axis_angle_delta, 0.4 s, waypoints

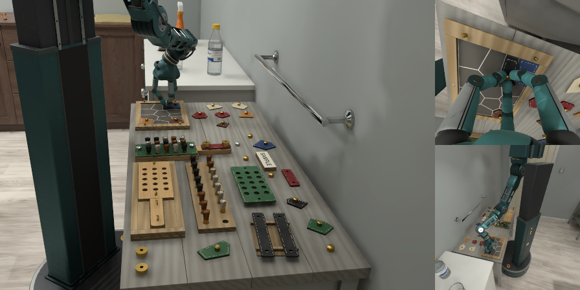R -21 396 34, 0 0 -100, 91 42 0, 7, tips 0 -11 152, 11 7 152, -11 6 152. Base. Camera 821 -853 576, -40 81 -43, 89 46 5

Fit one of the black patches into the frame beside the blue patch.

position: 0.0 0.3 -0.5; gripper: 0.0; thumb: 0.0 0.5 -0.2; index: -0.8 -0.5 -0.4; middle: 0.8 -0.3 -0.4
base: 0.0 0.0 0.0
